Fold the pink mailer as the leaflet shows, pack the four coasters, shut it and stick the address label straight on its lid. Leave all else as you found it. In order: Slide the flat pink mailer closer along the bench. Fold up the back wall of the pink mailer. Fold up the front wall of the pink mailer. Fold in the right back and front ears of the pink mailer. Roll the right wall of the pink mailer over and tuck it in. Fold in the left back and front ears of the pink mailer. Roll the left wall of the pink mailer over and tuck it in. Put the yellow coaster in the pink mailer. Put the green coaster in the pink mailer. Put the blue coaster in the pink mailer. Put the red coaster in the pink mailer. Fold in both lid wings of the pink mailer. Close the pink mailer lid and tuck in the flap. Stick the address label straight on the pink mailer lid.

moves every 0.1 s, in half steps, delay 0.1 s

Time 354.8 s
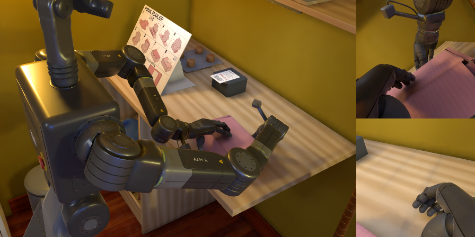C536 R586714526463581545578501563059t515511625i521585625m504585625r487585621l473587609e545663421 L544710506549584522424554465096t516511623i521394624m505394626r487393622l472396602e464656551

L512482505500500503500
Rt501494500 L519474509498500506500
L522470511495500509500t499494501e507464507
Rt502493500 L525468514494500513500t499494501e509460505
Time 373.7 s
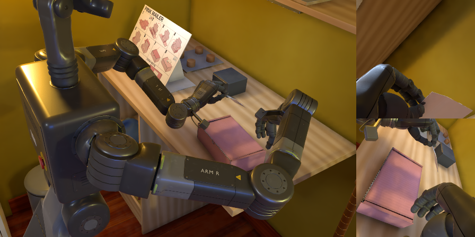C536 R579684481500600499474501596040t515519624i521574626m504574625r487575621l473577609e555647390 L552682542566544561468590470000t515459624i523448625m506449626r490458556l478458551e459652555

L510498375501506499500e563528438
L507498375e554540433
L508498373501504499500e540562428
L506498401501504499500e522562439
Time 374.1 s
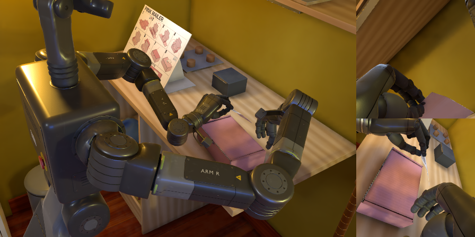C536 R579684481500600499474501596040t515519624i521574626m504574625r487575621l473577609e555647390 L554682518568543560468590472000t515459624i523448625m505449626r490457556l478458551e471658544

L503498446e509538465
hold
hold
hold
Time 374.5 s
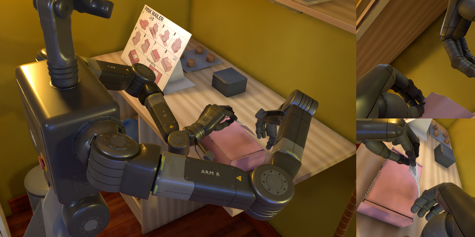C536 R579684481500600499474500596040t515519624i521574626m504574625r487575621l473577609e555647390 L555682505569542559468591473000t515459624i523448625m505449626r490457556l478458551e474666536

hold
hold
L493506496507504504500e490512502
L487516494516506506500e480524504
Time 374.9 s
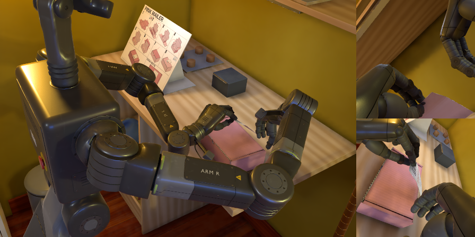C536 R579684481500600499474500596040t515519624i521574626m504574625r487575621l473577609e555647390 L555682505569542559468591473000t515459624i523448625m505449626r490457556l478458551e474666537

L484522494520508510500e473530506
L486520495519508509500e475526507
L490512496513506506500e482518505
hold
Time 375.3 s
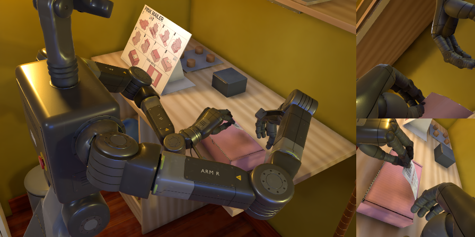C536 R579684481500600499474500596040t515519624i521574626m504574625r487575621l473577609e555647390 L553685504569540560462591484000t515459624i523448625m505449626r490457556l478458551e470670537

hold
L497498500
Li498509496
R494502513 L497504500
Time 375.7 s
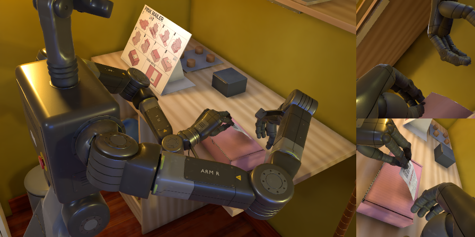C536 R579684481500600499474500596040t515519624i521574626m504574625r487575621l473577609e555647390 L553686504570539560461591487000t515459624i523448625m505449626r490457556l478458551e469672538

R485508538 L497510500
R478516558e500502548 L496518499
R476518567e497502551 L490520499
R476516567501500499500e496502553 L487522497
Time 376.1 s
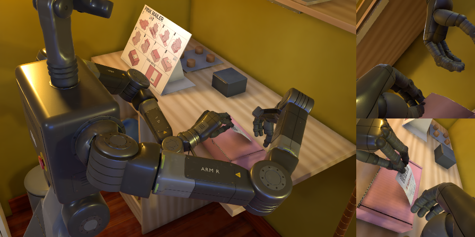C536 R577686487499600499473500596040t515519624i521574626m504574625r487575621l473577609e555648395 L553688504570539560461591487000t515459624i523449625m505449626r490457556l478458551e468673537

R474516565 L486520495
R474518565 L487520494
R474520565 L488520495
R477520559 L488520495e487524494
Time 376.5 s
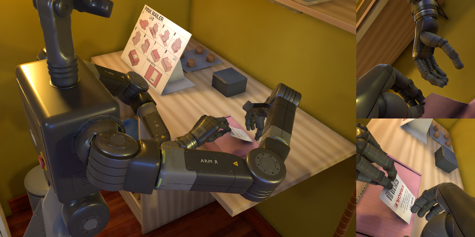C536 R573690499500600500473500596040t515519624i521574626m504574625r487575621l473577609e554648405 L551693503570539560461591487000t515459624i523449625m505449626r490457556l478458551e467675536

R479524548 L487520497e481528494
R482526535 L489522498e481526494
R487524521 L490522496
R489524512 L491522495
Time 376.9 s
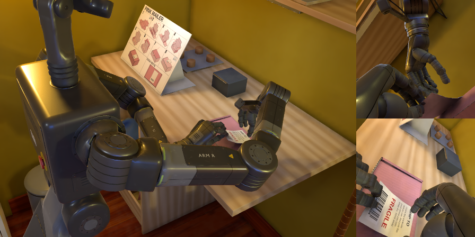C536 R569695509500600500473500596040t515519624i521574626m504574625r487575621l473577609e552650414 L549697502570539560461591487000t515459624i523449625m505449626r490457556l478458551e465679535

R492526506 L491522495
R492526506 L493516496
R493526505 L494510498
R493520502
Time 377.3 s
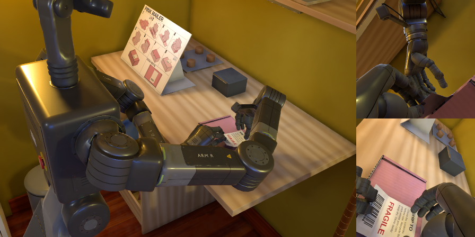C536 R568700511500600500474500596040t515519624i521574626m504574625r487575621l473577609e551653416 L548701502570539560461591487000t515459624i523449625m505449626r490457556l478458551e463682534

hold
hold
hold
hold
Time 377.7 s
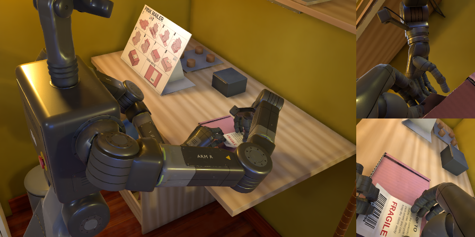C536 R567703511500600500473500596040t515519624i521574626m504574625r487575621l473577609e550654416 L548702502570539560461591487000t515459624i523449625m505449626r490457556l478458551e463682533

R497500500 Lt500486494
R497504500
R497506500
R499506499
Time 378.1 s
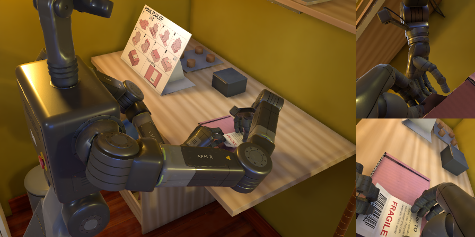C536 R567703511500600500473500596040t515519624i521574626m504574625r487575621l473577609e550655416 L548702502570539560461591487000t515459624i523449625m505449626r490457556l478458551e463682533

R499508499
R499508499
hold
hold
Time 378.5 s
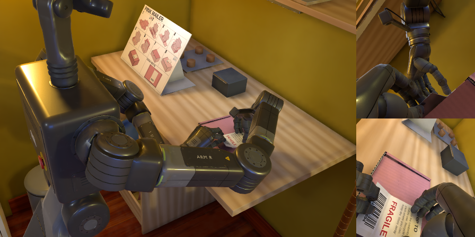C536 R567704512500600501473499596040t515519624i521574626m504574625r487575621l473577609e550655416 L548702502570539560461591487000t514459624i523449625m505449626r490457556l478458551e463682533

Rt499500500 Lt500493498i499504499m500504498
Ri501501500 Lt500501500i500501500m500501500
Li500499500m500499500
Lt500501500i500498500m500498500
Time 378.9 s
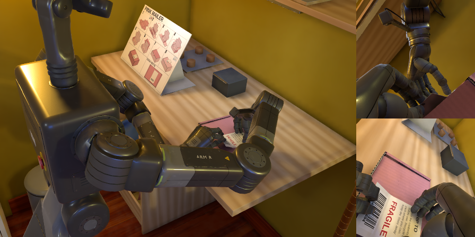C536 R567704512500600501473499596040t515519624i521574625m504574625r487575621l473577609e550655416 L548702502570539560461591487000t514461624i523448626m505449626r490457556l478458551e463682533

Ri500501500 Lt500501500i500497500m500497500
Rm499501501 Lt500503500i500497500m500497500
Rm499502501 Lt500510500i500490500m500490500r500500503l500501503
R500508497 Lt500513500i500490500m500490500r500501504
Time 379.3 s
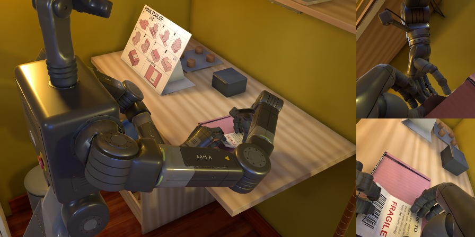C536 R567704512500600500473500596040t515519624i521574625m504574625r487575621l473577609e550655417 L547702501570539560461591487003t515463624i523445625m505445626r490457556l478458551e463682533

Rt499501500 Lt500512500r500503505l501502506
R500508497 Lt500511500r500502505
Lt500511501m501499500r500500504l500500503
Rm500502502 Lt500511501r500499503l500500502
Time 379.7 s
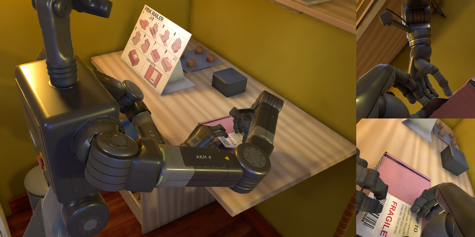C536 R567704512500600500473500596040t515519624i521574625m504574625r487575621l473577609e550655417 L548701502570538560461591487018t515469623i523436625m505436626r490460563l478461557e463682533

Lt500512502r500500502
Lr500500502l501500501
L490504496t500513502l501500501
Rm500503501 L478504491t500513502r500500501e480518498
R500508497 L468504485t500513502e469532496
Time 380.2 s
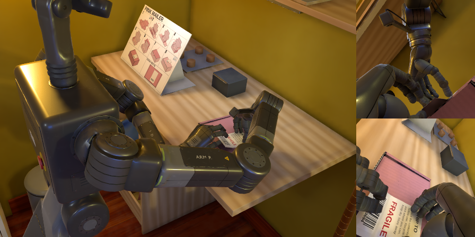C536 R567704512500600501473499596040t515519624i521575625m504573625r487575621l473577609e550655416 L548700502570538560461591487020t515470623i523436625m506436626r490459566l479460559e463682534

L459504480t499513502e460540494
R498506496m500504502 L455498487e457534500
L450486496t498514502e450528509
L443472516e444514527
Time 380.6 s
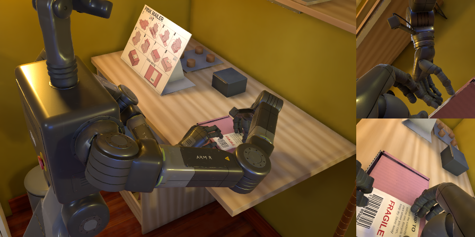C536 R567704512500600501473499596040t515519624i521575625m504574625r487575621l473577609e550655416 L542700500570538560461591487021t517471624i523436625m506436626r490459566l479461559e457687533

L439456542e442492550
Rm499503501 L443446570t498501500e442468571
L448440588t500490499e435452582
L450438598t500488499e428442583
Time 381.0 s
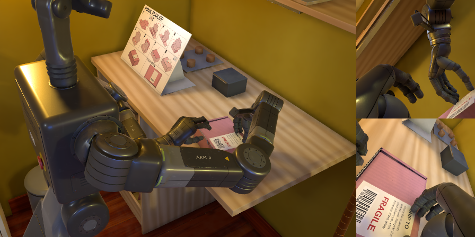C536 R567703511500600501473499596040t515520624i521575625m504575626r487575621l473577609e550655416 L532694506570539560461591487033t514484626i523436625m506436626r490459566l479461559e447687541

Rt499499500 L452438599t501490499e423436581
L461450580e436444560
Rm500503501 L477470544
L494488513501500499500
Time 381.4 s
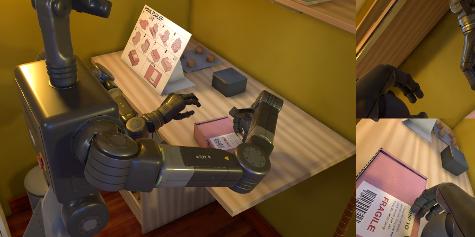C536 R567704512500600500473500596040t515519624i521575625m504574625r487575621l473577609e550655416 L523683524570539560461591487021t515471625i523436625m506436626r490459566l479461559e433676556

hold
hold
Ri500499500
R500508497
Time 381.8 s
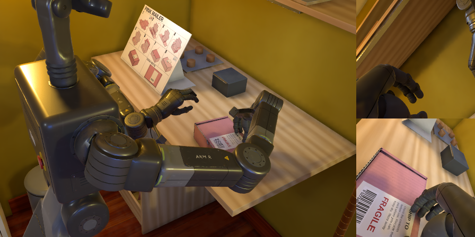C536 R567704512500600500473500596040t515519624i521575625m504574625r487575621l473577609e550655416 L522682526570538560461591487020t515471624i523436625m506436626r490459566l479461559e432674557

Ri499499500 L501500499
Rt500500499
hold
Rm499504501
Rt500500501
Rt500500501
R499496499500502500500t500498501i500503500m500507501r500502500l500502500
R493484493497506500500t500497500m500506500
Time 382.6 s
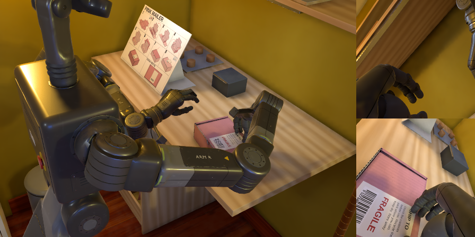C536 R567704512500600501473499596040t515520624i520574625m504575625r487575621l473577609e550655416 L522682526570538560461591487020t515471624i523436625m506436626r490459566l479461559e432674557

R484472488499510501500
R466472481500510500500m500499500
R451486477m500497500
R443500474m500496500
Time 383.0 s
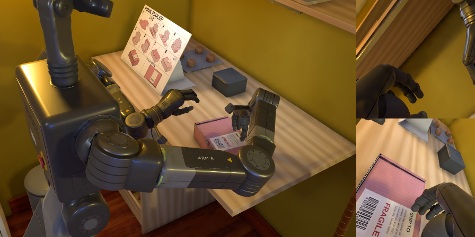C536 R561700509500600500479500598046t515517624i521577625m504579626r487577621l473579609e552654410 L523682526570538560461591487020t515471624i523436625m506436626r490459566l479461559e432674557

R451508477 L500498497
R467520486
R484528494
R496524499
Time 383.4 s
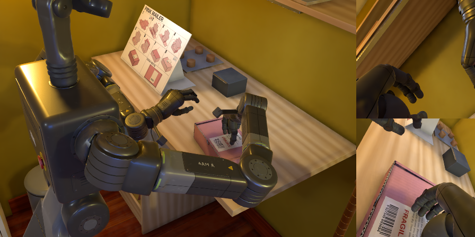C536 R555702506500600500479500598045t515517624i521577625m504576626r487577621l473579609e552656407 L523682526570538560461591487020t515471624i523436625m506436626r490459566l479461559e432674557

R499506499 L499498499
R490486494
R478470489t500501500e508480488
R461470481m501501500
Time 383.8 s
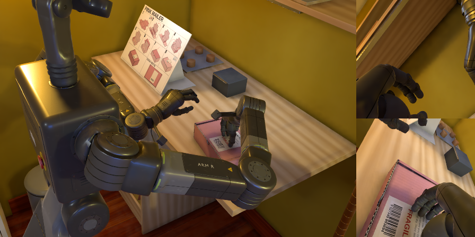C536 R554703506500600500479500598045t515517624i521577625m504576625r487577621l473579609e551657406 L523682526570538560461591487020t515471624i523436625m506436626r490459566l479461559e432674557

R449488476
R458518481
R477532490
R494528498
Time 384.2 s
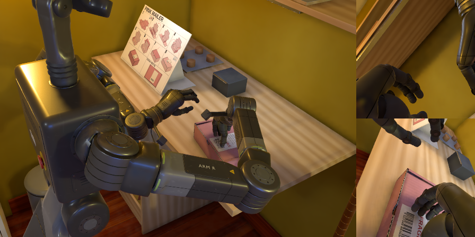C536 R546702503500600500479500598044t515517624i521577625m504577625r487577621l473579609e552656402 L523682526570538560461591487020t515471624i523436625m506436626r490459566l479461559e432674557

hold
R500506497
Rm499501501
Ri501500500
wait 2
R504468490t500494500i500506500m499508501r500506500l500506500 L493492507t500506500i500494500m500494499
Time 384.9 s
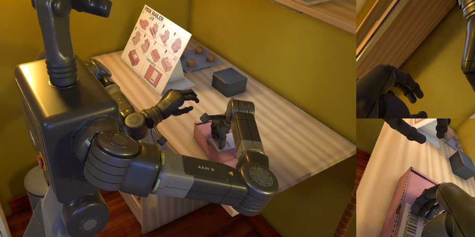C536 R546704503500600501479499598044t515517624i521576625m504576625r487577621l473579609e552658402 L523682526570538560461591487020t515471624i523436625m506436626r490459566l479461559e432674557

R507432477t501486500i500512500m500516501r500511500l500512500 L487486518t500511500i500489500m500489499
R516408452503508500500i500512500m500515500r500511500 L482482527t500514500i500486500m500486500
R520418424506518500500t500493500m501507499 L479482527
R527436398508528500500m500500499l500501499 L479482524
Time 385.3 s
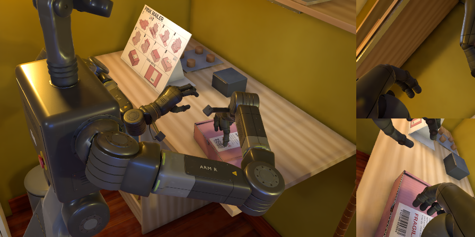C536 R548693497500600501482499598070t515505624i522588625m504591626r487588622l473590609e554654398 L521680530570538560461591487044t515483625i523423625m506423625r490459566l479461559e429672559

R531448383510532501500m500498500e494474369 L480480522
R534456380510534501500e482474364 L482482524
R534456380511536502500e471472367 L483482525
R531456383510536501500e460472371 L482482527
